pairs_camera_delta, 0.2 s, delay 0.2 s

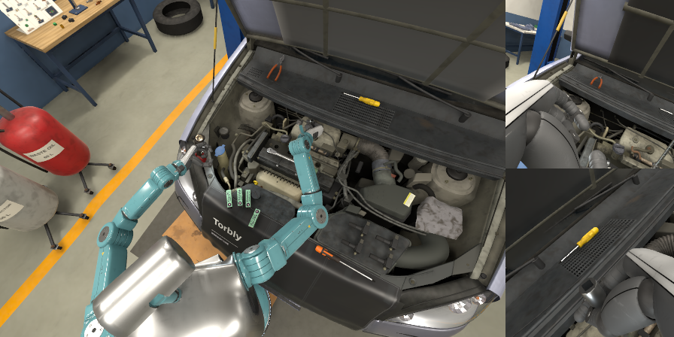R 266 -221 1121, -15 -61 78, 99 -3 16, 0, tips 8 52 119, 19 41 120, 6 45 62. L -165 -53 997, 91 7 42, 12 90 -42, 18, tips 18 -24 107, 17 -70 108, 7 -43 74. Base. Camera 2006, -7 -48 -88

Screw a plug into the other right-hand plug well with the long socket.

R: position x=+0 y=+0 z=-1 rotation rx=-0.1 ry=+0.1 rz=+0.0 grip=+1 thumb thumb_x=+6 thumb_y=+1 thumb_z=+0 index index_x=-1 index_y=+4 index_z=+2 middle middle_x=+0 middle_y=-1 middle_z=+2 | L: position x=+0 y=+0 z=+0 grip=+1 thumb thumb_x=+0 thumb_y=+0 thumb_z=+0 index index_x=+0 index_y=+0 index_z=+0 middle middle_x=+0 middle_y=-1 middle_z=-1 | base forward=+0 left=+0 turn_left=+0.0
